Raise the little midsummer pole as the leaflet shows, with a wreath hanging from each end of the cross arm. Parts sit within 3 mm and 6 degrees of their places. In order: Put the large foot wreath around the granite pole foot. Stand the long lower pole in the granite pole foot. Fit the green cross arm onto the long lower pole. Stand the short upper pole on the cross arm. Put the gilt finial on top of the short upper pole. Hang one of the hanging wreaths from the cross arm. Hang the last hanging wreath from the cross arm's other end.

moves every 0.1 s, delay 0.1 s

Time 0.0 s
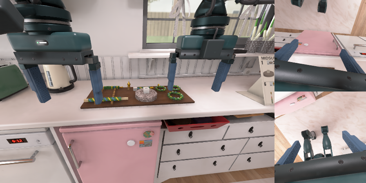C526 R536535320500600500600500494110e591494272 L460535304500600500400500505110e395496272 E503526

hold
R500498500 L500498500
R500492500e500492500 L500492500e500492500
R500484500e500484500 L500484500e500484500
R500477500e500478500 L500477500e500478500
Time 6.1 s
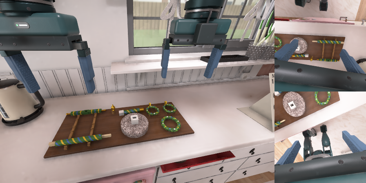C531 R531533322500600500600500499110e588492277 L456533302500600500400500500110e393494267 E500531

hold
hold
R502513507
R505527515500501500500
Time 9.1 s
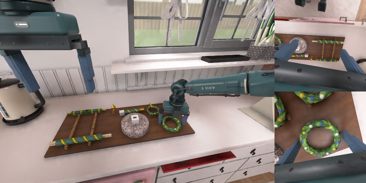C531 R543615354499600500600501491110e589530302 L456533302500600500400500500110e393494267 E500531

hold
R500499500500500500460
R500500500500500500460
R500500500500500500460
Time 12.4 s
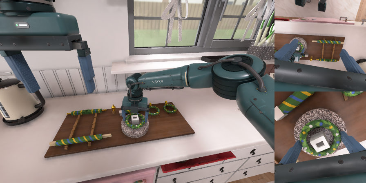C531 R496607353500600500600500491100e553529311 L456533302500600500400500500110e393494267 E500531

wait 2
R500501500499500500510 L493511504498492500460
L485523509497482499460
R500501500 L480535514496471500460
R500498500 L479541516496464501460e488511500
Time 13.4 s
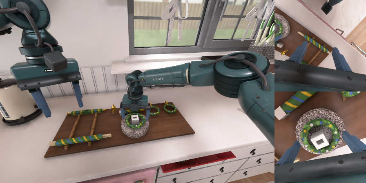C531 R496602353500600499599500490110e554527310 L446556311499600493422495438061e387502270 E500531

R511482505496539505500 L490547520502461511500e506515524
R514486507495543505500 L492547521503462513500e511514528
R515491507493544504500 L494549521505464515500e517515533
R515493508492544504500 L494551521507467517500e522518536
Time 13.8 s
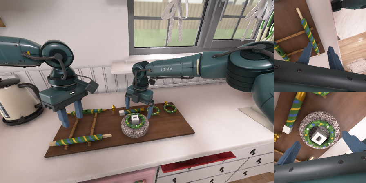C531 R500594354492600497582505442110e559522309 L441576319488599492469489405040e389508279 E500531

R514496508491543504500e511496497 L495551520508473519500e527521538
R514497508491543504500 L495547517507479520500e529526538
R513497507490543504500 L495536512505487518500e526522530
R513498506489543504500 L495525506502494514500
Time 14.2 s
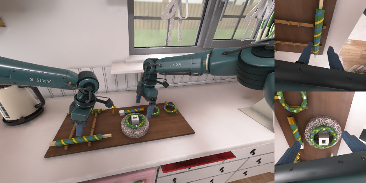C531 R506592358483598493531499405110e564521308 L439597327465593492511496401040e399517295 E500531

R513498506488542503500 L497513502
R513498507487542503500 L499504501501500502500
R512499507486542503500e513507500
R512499507485542503500 L500500500500500500500
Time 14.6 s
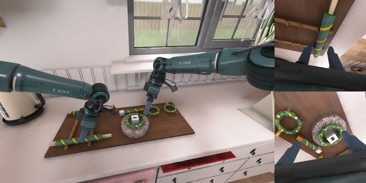C531 R511591360473596490471482406110e569521307 L437603329454588492517500401040e405521300 E500531

R512499507484541503500
R511499507484541503500e514508499
R512500507483541503500
R513500507482540503500
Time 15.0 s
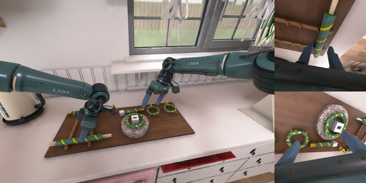C531 R516591363463592489426463444110e574524307 L437604329454588492517500401040e405521300 E500531

R513500507481540503500e513508498
R512501507480539503500e513510498
R513501508479539503500 L500499500
R513500508479539503500
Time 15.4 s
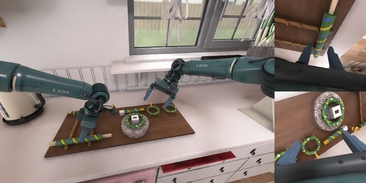C531 R521591366452587489412452505110e580527306 L437603329454588492517500401040e405521300 E500531

R514501508478538503500e511507497
R514501508477538503500e511509498
R516502509476538503500e510509498
R516501510477537502500e510508497
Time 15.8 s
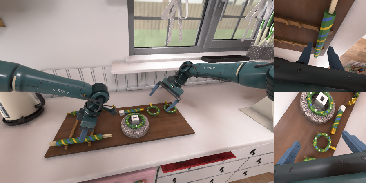C531 R527592369443582492434460564110e584530305 L437603329454588492517500401040e405521300 E500531

R519503510476537501500
R519503511477535500500e506508499
R520504511482529498500
R519504510487521496500
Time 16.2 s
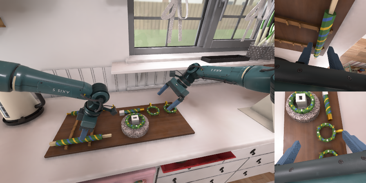C531 R535592373438579497479488597110e587533304 L437603329454588492517500401040e405521300 E500531

R512502506493512497500
R504501502
hold
hold
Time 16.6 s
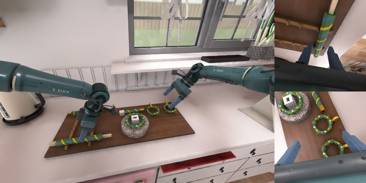C531 R540594376441581499500500600110e587534304 L437603329454588492517500401040e405521300 E500531

L494509498e494509500
L488517497500500501500e487518500
L485521496
L488519498
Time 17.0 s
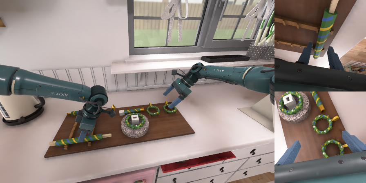C531 R540593376441581500499500600110e587534304 L435607328453588492517500401040e402524300 E500531

L491516498
L494512499e495511500
Le496509500
L499502499
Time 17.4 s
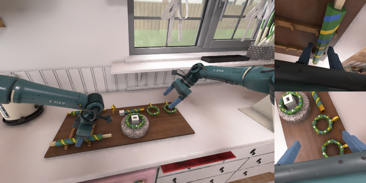C531 R540594376441581500499500600110e587534304 L431613327453588492517500401040e400529300 E500531

L500500500
hold
hold
hold
L500500500500500500460
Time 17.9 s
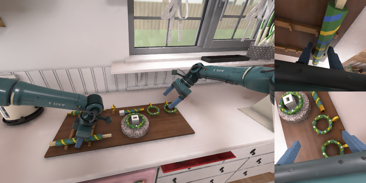C531 R540594376441581500499500600110e587534304 L431614327453588492517500401040e399530300 E500531

hold
hold
hold
hold
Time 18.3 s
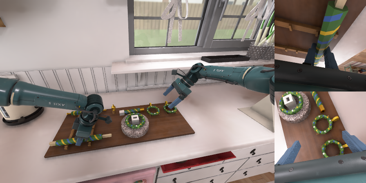C531 R540594376441581500499500600110e587534304 L431614327453588492517500401022e399530300 E500531

hold
L502492501501501498500
L505478502502501495500
L515465506505503488500
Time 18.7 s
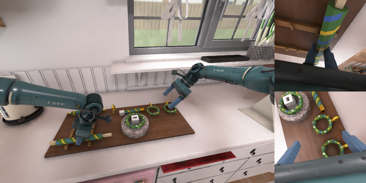C531 R540594376441581499499500600110e587534304 L431612328455589493516501401021e398529299 E500531

L528458512508505479500
L539456516509506473500
L545460517508506469500
L547464518507505468500
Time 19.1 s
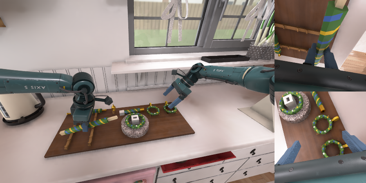C531 R540594376441581500499500600110e587534304 L444595333484599506511507401021e391525292 E500531

L547468518506504467500e489506492
L548469517505504467500
L548470517505503466500
L549471518504502466500
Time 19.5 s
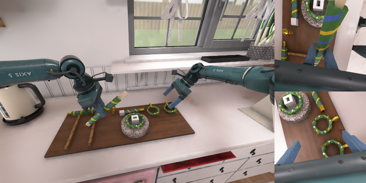C531 R540594376441581500499500600110e587534304 L463581340531594514509511401021e387527289 E500531

L549472519503501466500
L551474519501500466500
L552476519500499466500e509525514
L547485517498498470500e513526516
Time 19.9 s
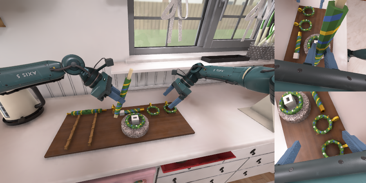C531 R540594376441581500499500600110e587534304 L484570347571569516513509401021e387535291 E500531

L536497514495497477500e514526515
L523506509495498486500
hold
hold
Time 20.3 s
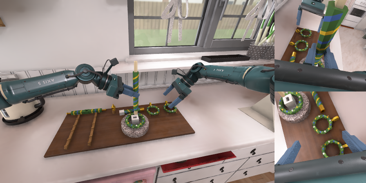C531 R540593376441581500499500600110e587533304 L497568352587547515517500401021e391544297 E500531

hold
hold
L497507500500499500500
L494513499
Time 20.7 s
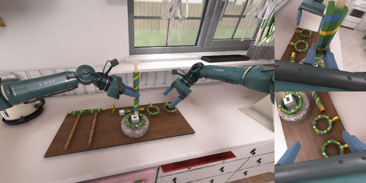C531 R540593376441581500499500600110e587533304 L497568352587547515517500401021e392545297 E500531

L495515499500499500500
L498513500
L500515500
L500517500
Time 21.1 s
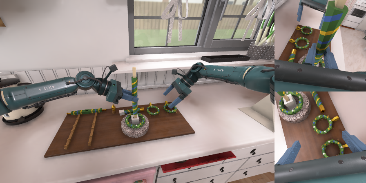C531 R540593376441581500499500600110e587534304 L495573352587547517518501402021e390548296 E500531

L500519500
L500511500
L500506500
hold
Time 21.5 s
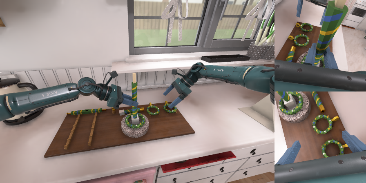C531 R540593376441581500499500600110e587534304 L495579352587547516518500402021e390551296 E500531

hold
hold
L500501500500500500519
hold
hold
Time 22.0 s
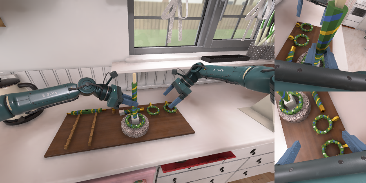C531 R540593376441581500499500600110e587533304 L495580352587547516518500402026e390551296 E500531

hold
hold
hold
L495497499
L485492498
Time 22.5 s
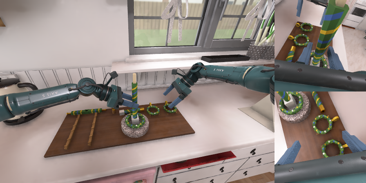C531 R540593376441581500499500600110e587533304 L495580352587547516518500402040e390551296 E500531

L475487497501500501500
L467485497502500502500
L458489501505500505500
L447496509507499510500e481490480
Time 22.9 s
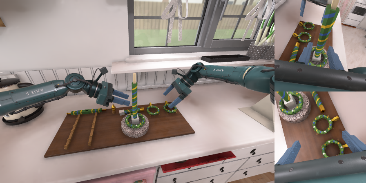C531 R540593376441581500499500600110e587533304 L484575351586549518519503402040e384550291 E500531

L439504517507499515500e485488482
L437511522506500519500e492488490
L437518525504501521500e498492497
L438522527501502522500e505492506
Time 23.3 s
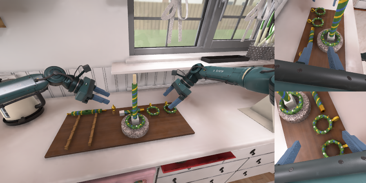C531 R540594376441581499499500600110e587534304 L459578358573565523517516403040e378547283 E500531

L440526527497502523500
L442528528493500523500
L444532527490498523500
L448536526488496523500
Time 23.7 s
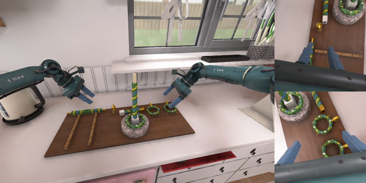C531 R540593376441581500499500600110e587533304 L434588369549585517510514402040e381543288 E500531

L459536521488495520500
L475533515489495515500
L489524508493496510500
L497511504
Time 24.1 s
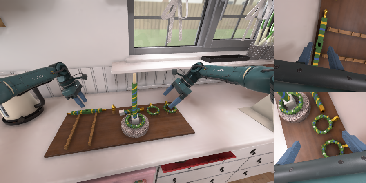C531 R540593376441581500499500600110e587533304 L419601376527596504514501401040e394544299 E500531

hold
hold
hold
L502510499
L504519497
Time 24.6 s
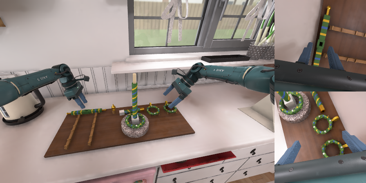C531 R540593376441581500499500600110e587534304 L418603377524597504515500401040e397545301 E500531

L505524498499500500500
L505521500
L505517501
L503512501
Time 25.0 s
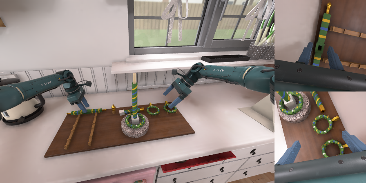C531 R540593376441581500499500600110e587534304 L420611376524597503515499401040e397548301 E500531

L502507500
hold
L500500500
hold
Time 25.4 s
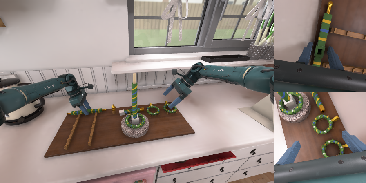C531 R540593376441581500499500600110e587534304 L421614376524597503515499401040e398550301 E500531

L500500500500500500460
hold
hold
hold
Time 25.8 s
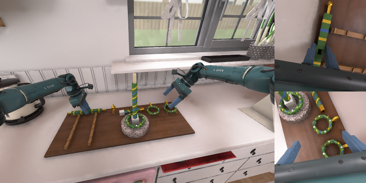C531 R540593376441581500499500600110e587534304 L421614376524597503515499401022e398550301 E500531

hold
hold
L500497500
L503486499
L507471497e496483497
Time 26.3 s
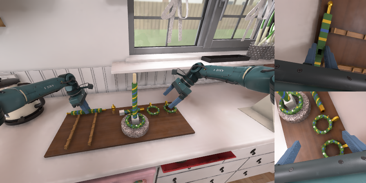C531 R540593376441581500499500600110e587534304 L421614376524597503515499401021e398550301 E500531

L516457495e497474497
L523448492e497473495
L529445490e500475497
L531444489e503473497
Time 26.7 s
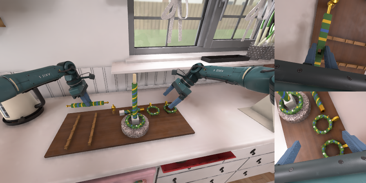C531 R540594376441581499499500600110e587534304 L428596374524597504516500401021e396541300 E500531

L533446488
L535446488
L536448488
L538449487
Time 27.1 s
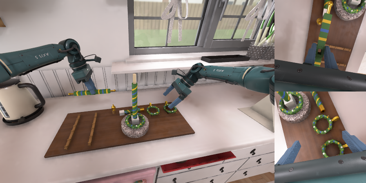C531 R540594376441581499499500600110e587534304 L442573369524597504516500401021e399531300 E500531

L539451486500499500500
L541452486
L544455485
L546458485
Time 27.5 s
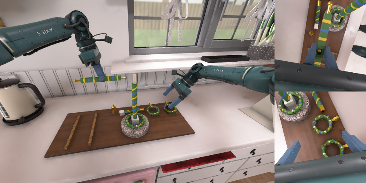C531 R540594376441581499499500600110e587534304 L459552364524597504517500401021e406521301 E500531

L548461484
L551465483
L553475482e536481500
L552485483e534485499
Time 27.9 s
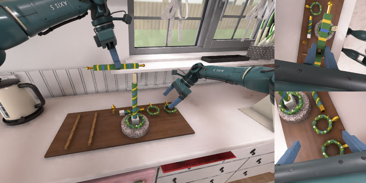C531 R540594376441581500499500600110e587534304 L480537357524597504517500401021e420512302 E500531

L540500486
L526510491
L512510496
hold
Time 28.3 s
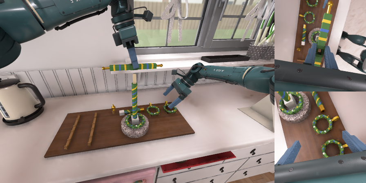C531 R540593376441581499499500600110e587534304 L495537352524597504517500401021e430508302 E500531

hold
hold
L498506502499499500500
L497512503
L498513502
